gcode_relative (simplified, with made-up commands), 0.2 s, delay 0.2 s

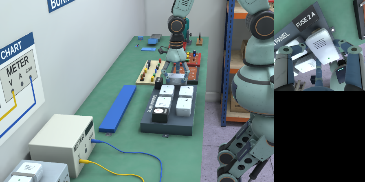R 325 56 100, -1 1 -100, -85 -52 1, 67, tips 0 -39 146, 43 24 147, -33 16 146. Base. Camera 137 1471 706, 23 -88 -42, -97 -24 -5

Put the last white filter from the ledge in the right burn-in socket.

G91 G1 X1.0 Y2.0 Z-3.4 A-1.0 B-0.1 C0.2 S52.3
